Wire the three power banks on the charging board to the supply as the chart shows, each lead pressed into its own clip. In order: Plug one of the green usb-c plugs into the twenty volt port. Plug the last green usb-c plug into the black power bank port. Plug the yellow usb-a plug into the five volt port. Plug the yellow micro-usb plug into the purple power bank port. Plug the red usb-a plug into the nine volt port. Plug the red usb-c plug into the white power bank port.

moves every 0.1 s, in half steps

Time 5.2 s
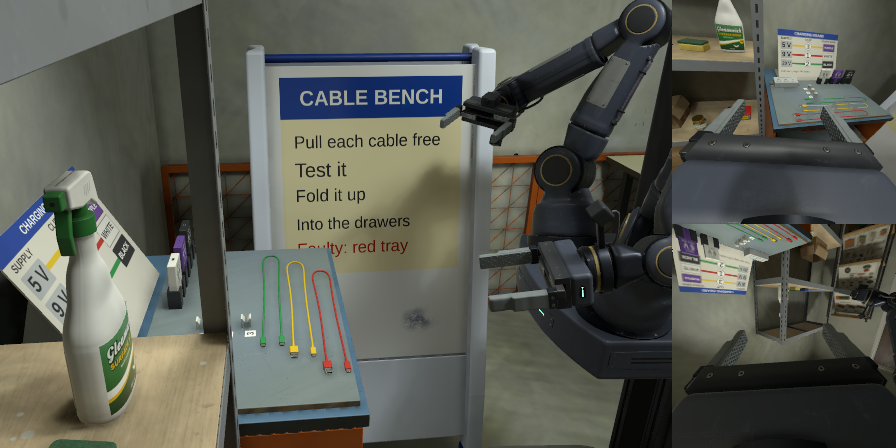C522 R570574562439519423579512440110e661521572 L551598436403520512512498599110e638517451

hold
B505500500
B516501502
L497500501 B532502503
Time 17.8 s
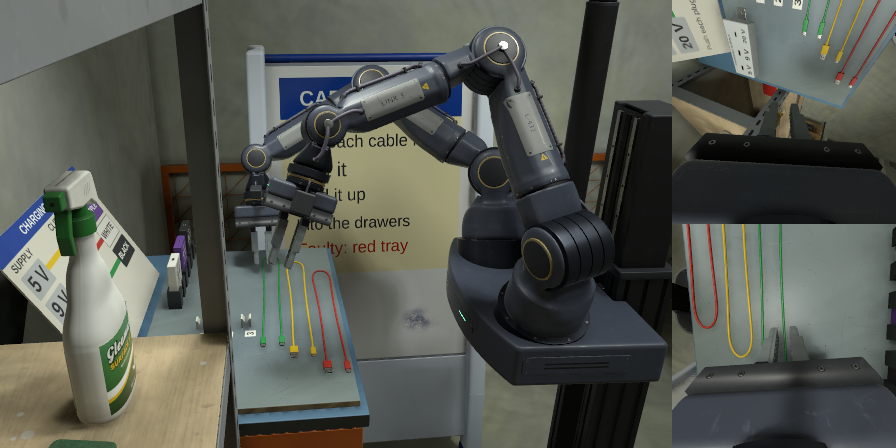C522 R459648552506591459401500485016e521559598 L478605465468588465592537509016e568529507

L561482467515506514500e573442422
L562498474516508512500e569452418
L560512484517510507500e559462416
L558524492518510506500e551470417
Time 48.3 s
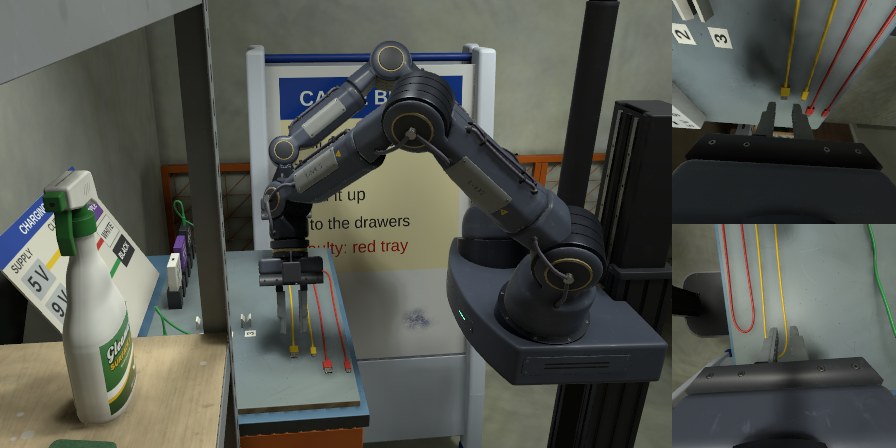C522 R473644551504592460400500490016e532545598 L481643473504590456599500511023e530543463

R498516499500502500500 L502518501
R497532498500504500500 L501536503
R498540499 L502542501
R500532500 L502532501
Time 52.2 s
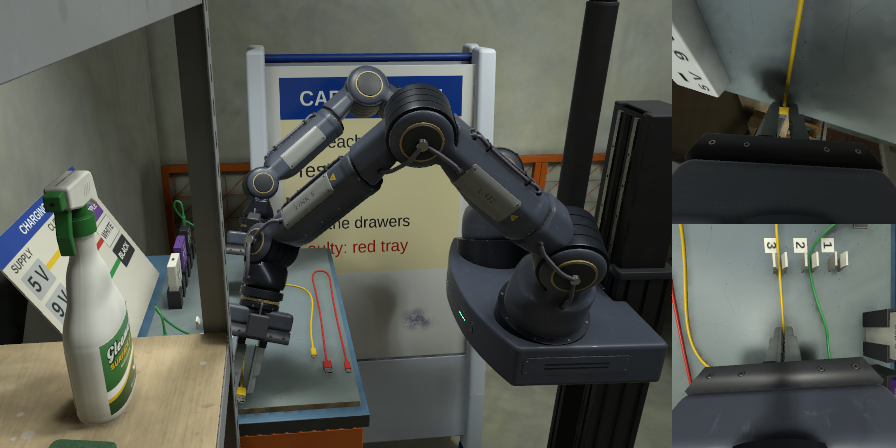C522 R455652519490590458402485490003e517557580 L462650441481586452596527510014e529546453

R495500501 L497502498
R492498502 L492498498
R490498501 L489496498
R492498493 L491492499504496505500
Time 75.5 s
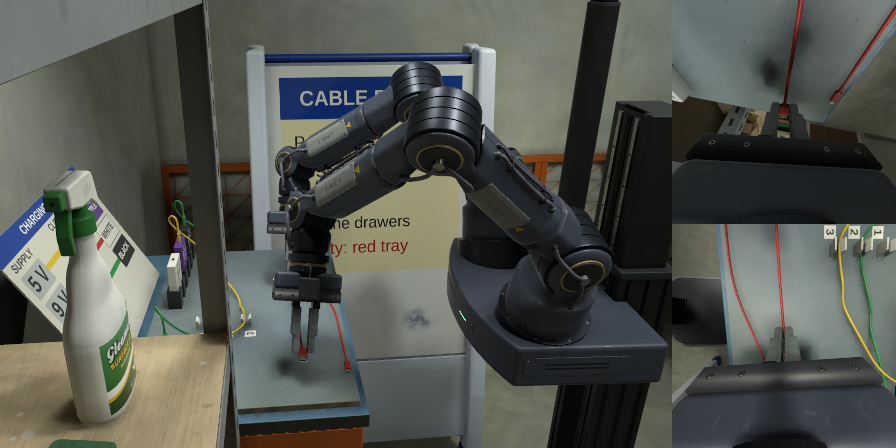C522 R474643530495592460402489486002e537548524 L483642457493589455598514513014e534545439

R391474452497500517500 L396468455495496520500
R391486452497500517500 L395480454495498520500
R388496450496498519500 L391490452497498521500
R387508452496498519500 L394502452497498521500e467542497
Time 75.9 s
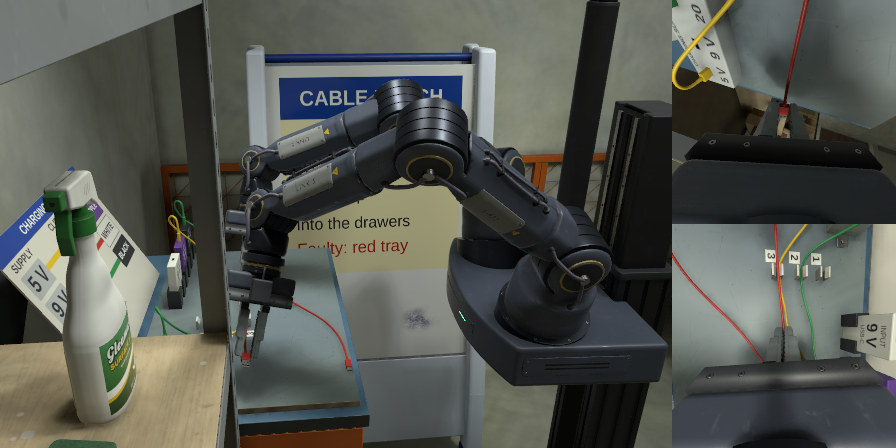C522 R451641520485590459404478485002e530555524 L461638448482586453595528515014e531548440

R394520456496500519500 L401512451495498520500
R418524466496500519500 L425518463494500522500
R448520479497500517500 L453516477495500520500
R476510490498500511500 L480508491498500515500
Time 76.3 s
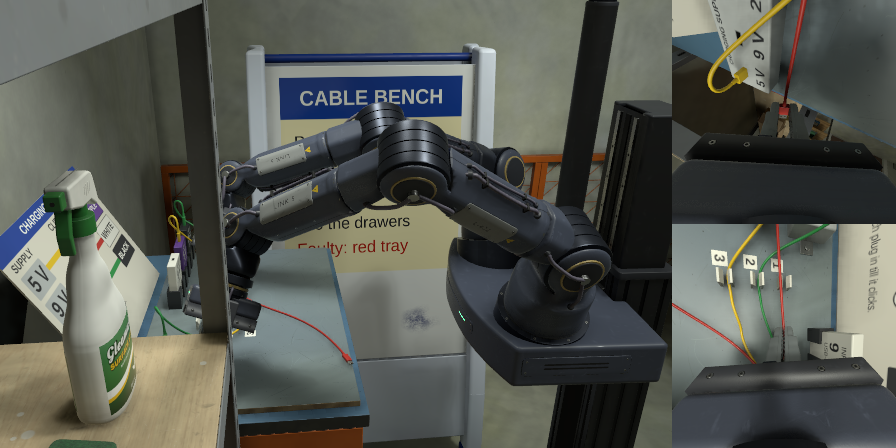C522 R435645513476587457407467485002e522566526 L446642441471582450590541515014e526555440

L495500497
R501500503499500502500
hold
hold
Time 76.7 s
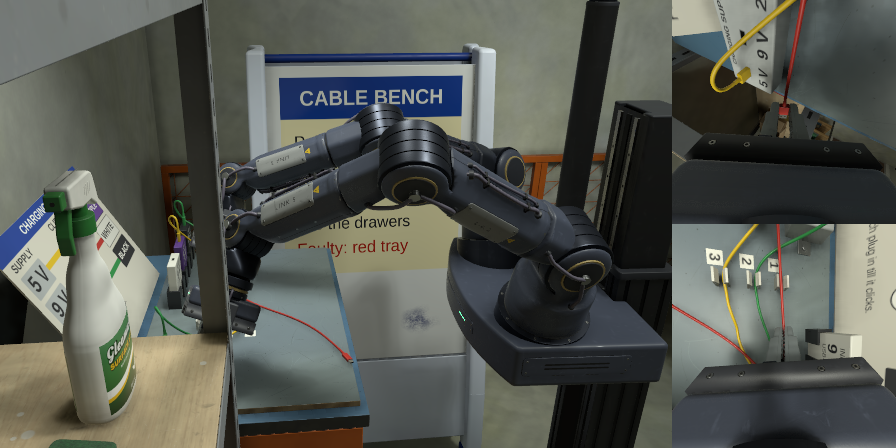C522 R435646513475587457407466485002e522567526 L446642441469581450589543514014e526555440

hold
hold
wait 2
R496506502 L497512498
R492516502 L493524496
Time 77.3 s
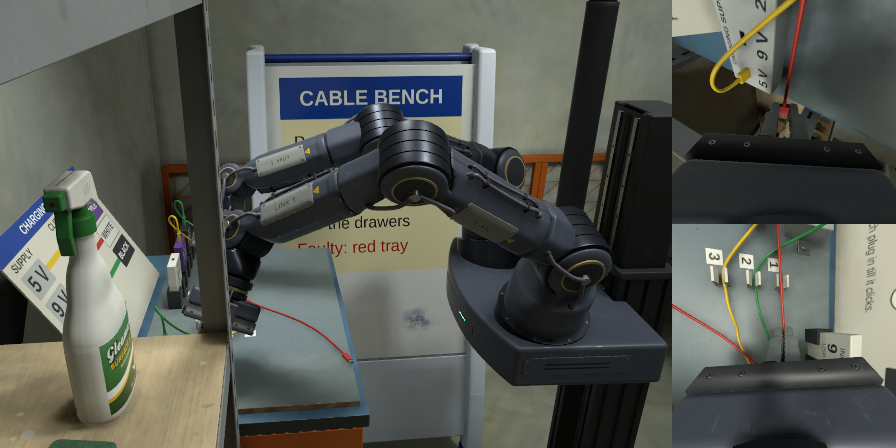C522 R434646513475587457407466485002e522567527 L446643441469581451589543515014e525556440

R494522503 L495530497501500498500
R498520503 L499526497503500499500
R501514503 L501520498
R501510503 L501514498
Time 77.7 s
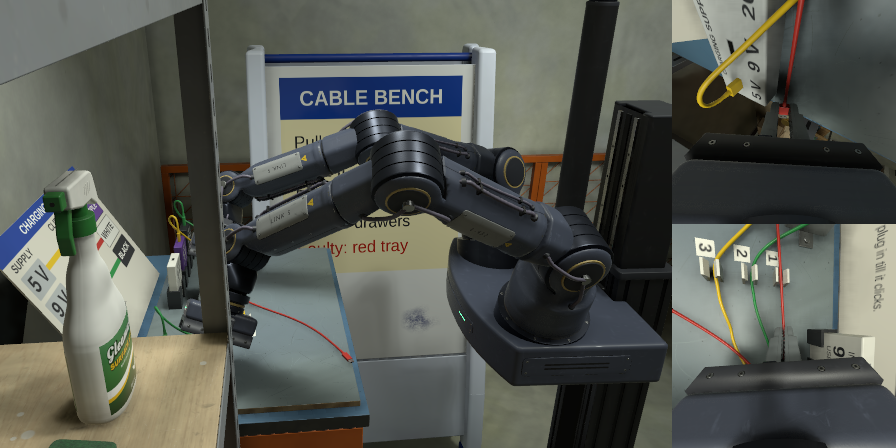C522 R433650513475587456407466485002e520570527 L445648440470582452590542515014e523559440

R498506503 L501506498
R494502503
R492498502
R490498501 L503498499501500503500
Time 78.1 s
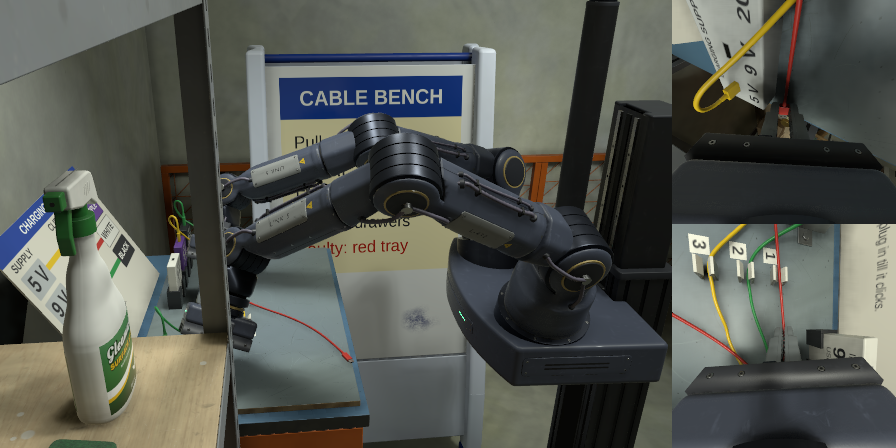C522 R432651513475587456407466485002e519572528 L444649440470582452590542515014e523560440

R492498498 L502490501506496506500
R497498494 L501482503512492512500
R500498488 L499474506523484520500
R504498486 L498468511534478529500e530480464
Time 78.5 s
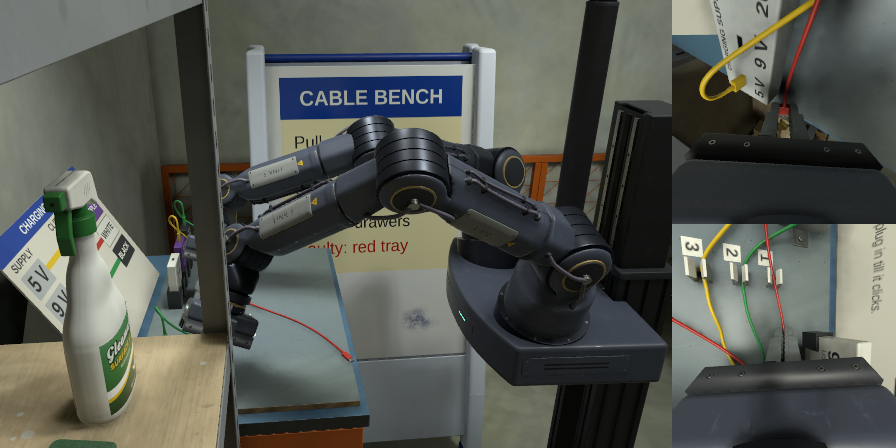C522 R430651511475587457407466485002e519573528 L444647441466584457585547524014e525557438

R504498486 L500464516539474532500
R505498487 L501470519537476531500e531456502
R503498490 L501482522529482522500e520438561
R503498495 L501482514520488517500e511438592
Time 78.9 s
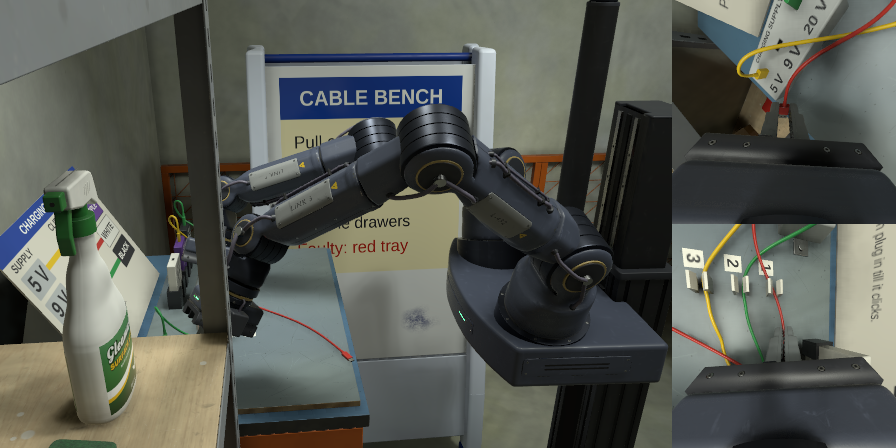C522 R431651508475587457407466485002e519573526 L444642444455585472569553550014e532548438

R502500497 L499480509514490515500e510456578
R503498495 L500480507512490514500e510470554
R503498495 L502488508513490513500e506482545
R502498492 L501484514520486517500e507480555
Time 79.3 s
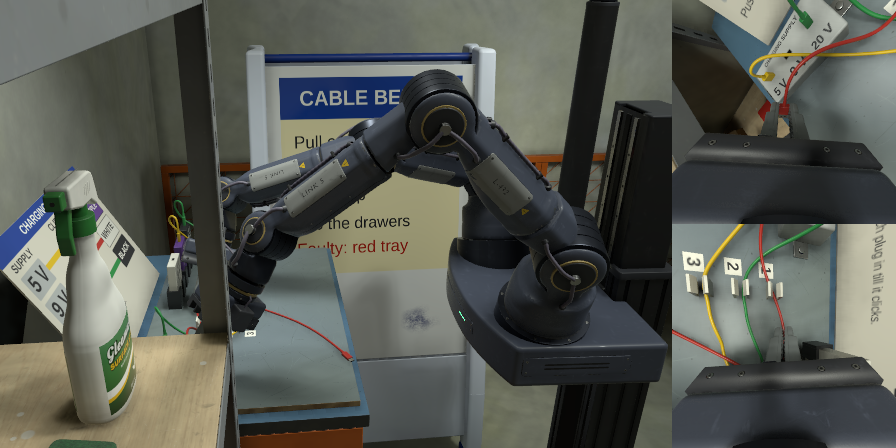C522 R431651507475587457407466485002e519573526 L444638446448582478559554560014e534540452

R503498490 L501478522530480524500e513476565
R505498487 L500472528536476530500e515478569
R505498487 L501472531536474533500
R503498488 L500478532538474534500
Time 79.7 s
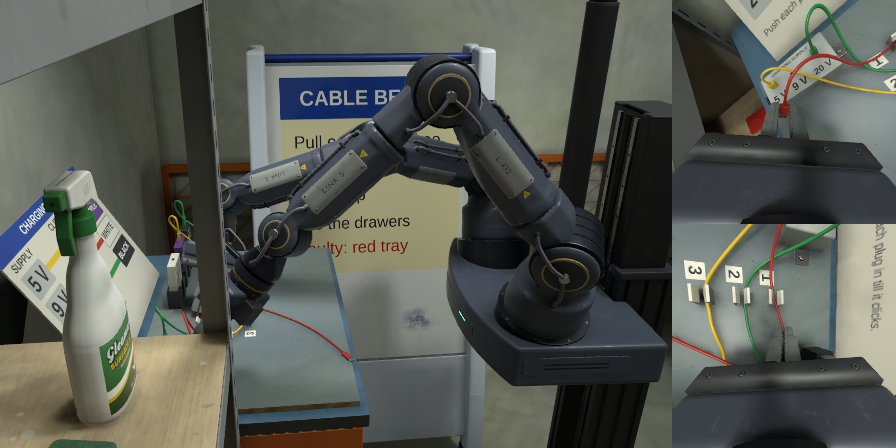C522 R431651505475587457407466485002e520574525 L443634450435575487538547580014e538535465

R503498488 L500482535540474535500
R503500488 L501486533538474534500
R503498488 L501488533536474533500
R504498486 L499494534539474532500e488510497
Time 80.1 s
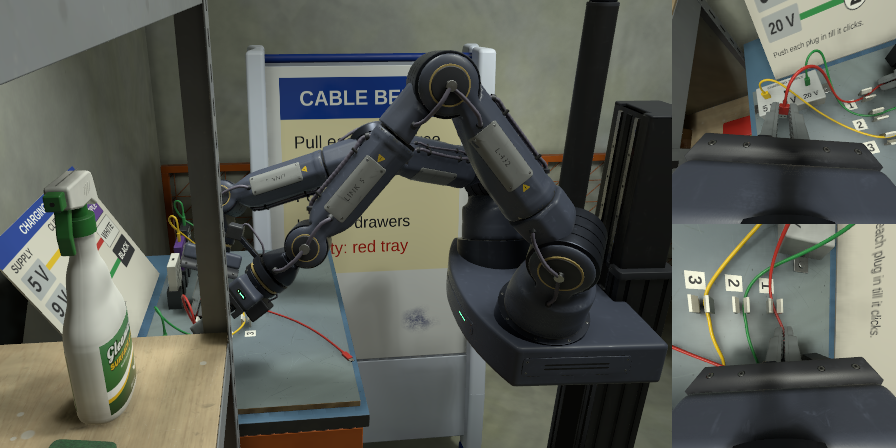C522 R431651502475587457407466485002e520574524 L443631457421561492512528595014e539534471

R504500486 L497502533539474532500e478516478
R503500490 L497508521534476529500e473522468
R503498495 L496510511529480526500e472526465
L497506505518488517500e480522472
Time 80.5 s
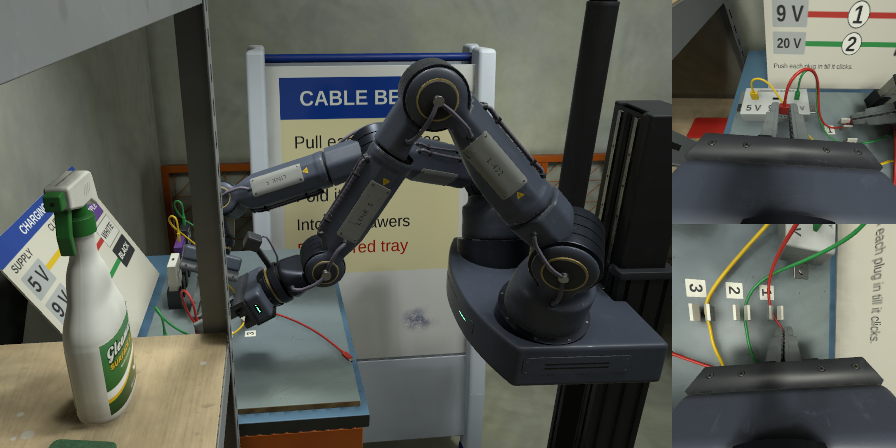C522 R432651500475587457407466485002e521575523 L442632462411545491492504600014e534538466

L499502502508496507500
hold
hold
hold
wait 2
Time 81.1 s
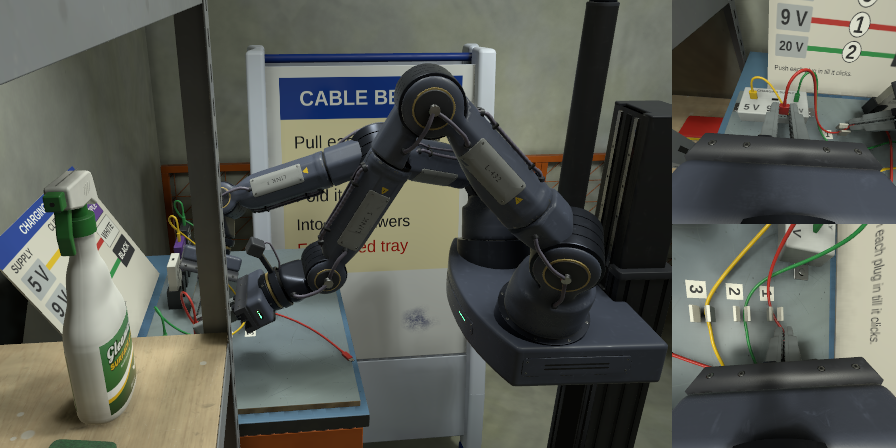C522 R432651500475587457407466485002e521575523 L442633462410543491490501600014e533539464

hold
hold
hold
R503498499
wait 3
L480502491e486514480
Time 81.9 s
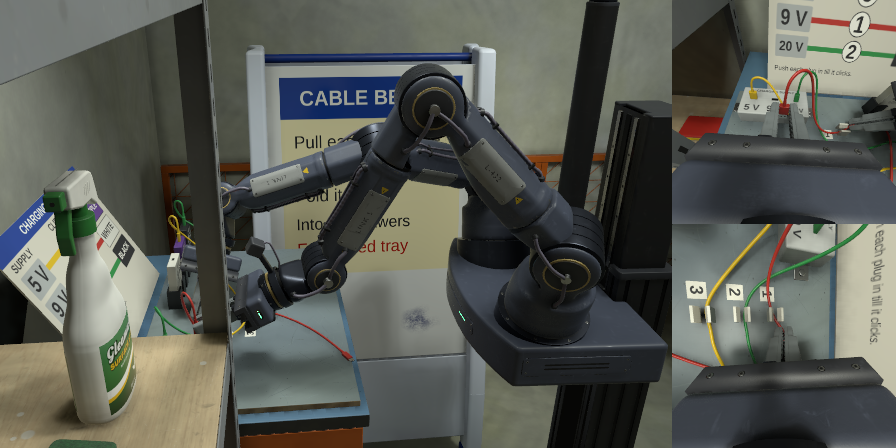C522 R432651500475587457407466485002e521575523 L441633462410543491491501600014e533539464

L457506479e478526459
L445514472e471538446
L449518477503500499500e474540450
L461518487e477536464
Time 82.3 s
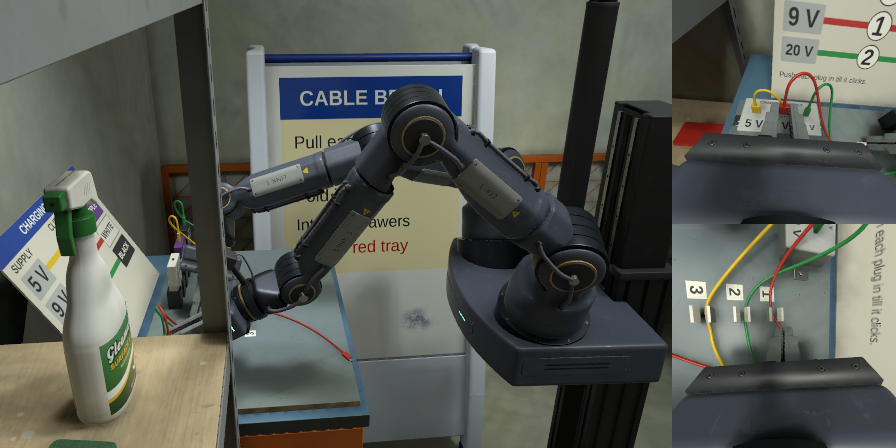C522 R432651500475587457407466485002e521575523 L430636457410543491490499599014e528546455

L478516494e483528478
L491512499e488520486
L497506501e492514486
L500502500e495510485
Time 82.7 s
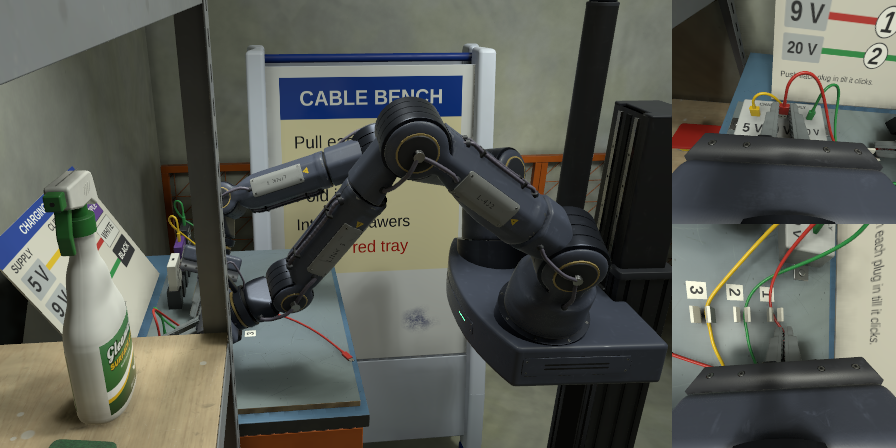C522 R432651500475587457407466485002e521575523 L428639456410543491490499600014e526550451

L500502500e496510486
L501502503e497510489
L501502505e496508491
L505502503e497506489
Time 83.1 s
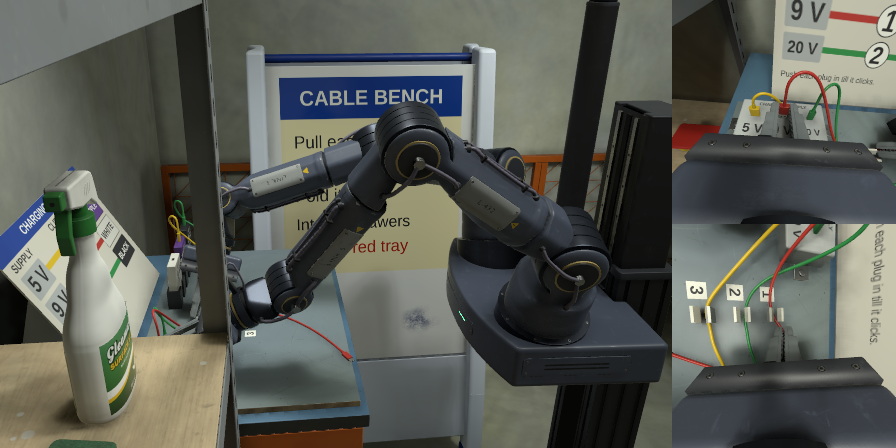C522 R432651500475587457407466485002e521575523 L428639456410543491490500599014e526551449

L506504501e498508483
L504510500e496514484
L503514502e494516487
L503514502e494512494
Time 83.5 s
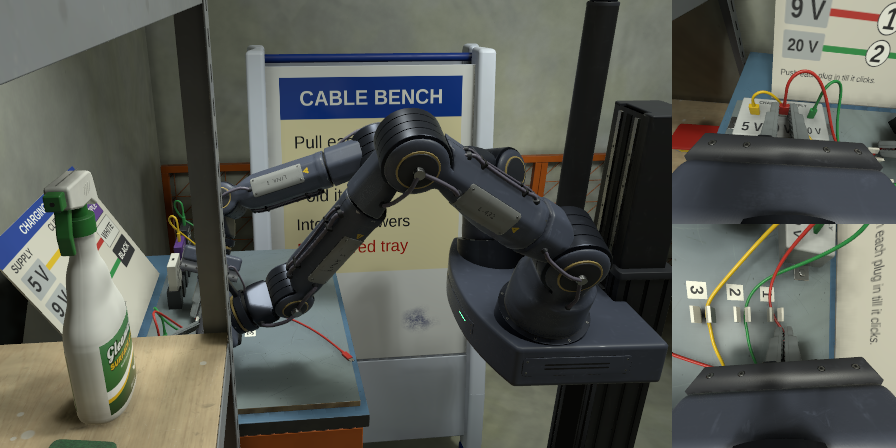C522 R432651500475587457407466485002e521575523 L428640456410542491490500599014e525553445

Le497508498
hold
hold
L503514502
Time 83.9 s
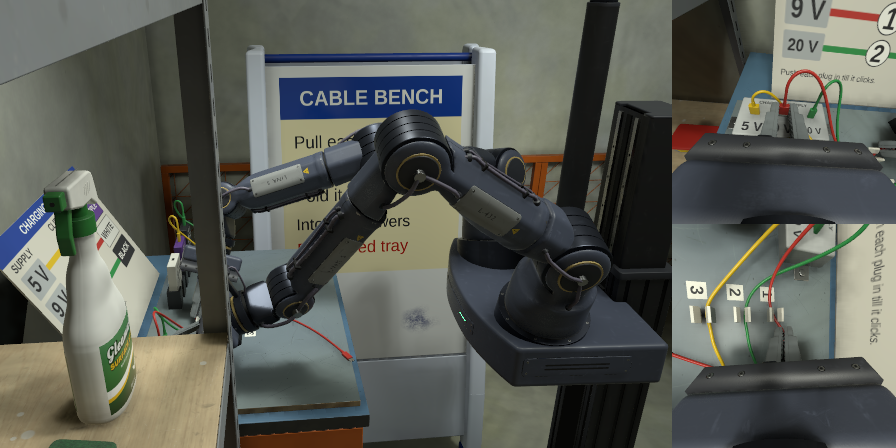C522 R432651500475587457407466485002e521575523 L428640456410542491490500599014e525553445

L504520500
L504526500
L506530501
L506526501
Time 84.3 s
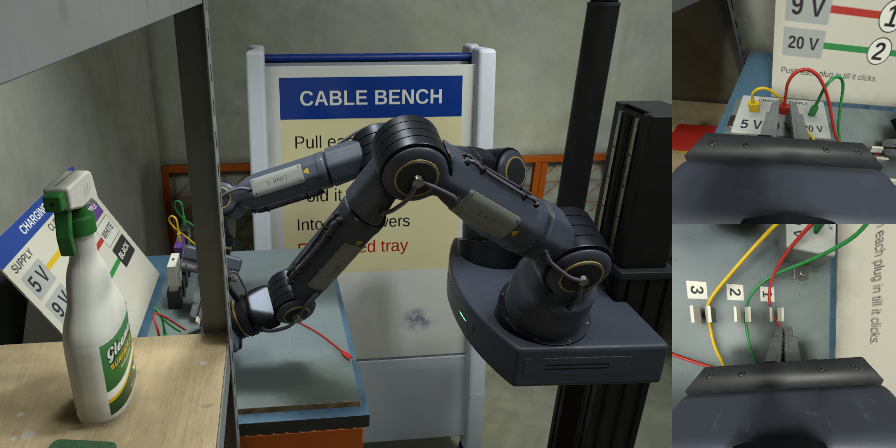C522 R432651500475587457407466485002e521575523 L428642456409540491490499600014e525555444

hold
hold
R502500501500500500515 L503512502
L503502502501500491511
R502498501 L503500502
